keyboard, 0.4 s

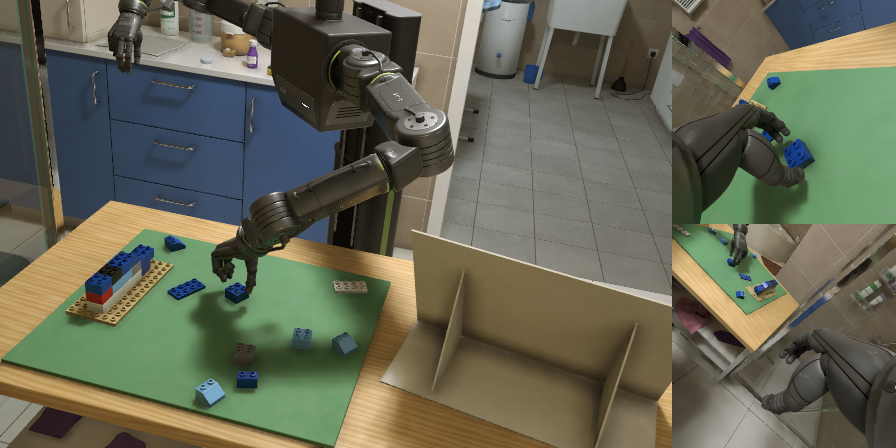R -443 475 1601, 0 100 0, -12 0 -99, 53, tips 13 6 104, 20 72 106, 6 72 105, -8 34 55, -18 33 50. L -117 698 1053, 0 100 1, 76 0 -65, 45, tips 12 -10 104, 20 -69 106, 5 -67 106, -8 -34 55, -18 -33 50. Base. Camera 742, 4 47 88, 100 -9 0

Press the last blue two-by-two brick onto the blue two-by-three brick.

R> x1 L> f7 x15 thumb 0 -5 0 index 0 6 0 middle 0 8 0
